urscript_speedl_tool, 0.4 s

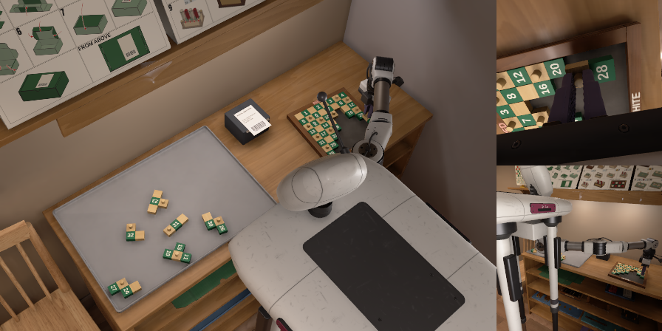R 466 1523 1299, 0 100 0, 53 0 -85, 10. Base. Camera 1593, 2 82 57, 100 -3 0

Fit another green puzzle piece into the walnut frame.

speedl(in_tool([0.004, -0.006, 0.023, 0.00, 0.00, 0.00]), a=5)
rq_move(255)
set_base([0.000, 0.000, 0.000])
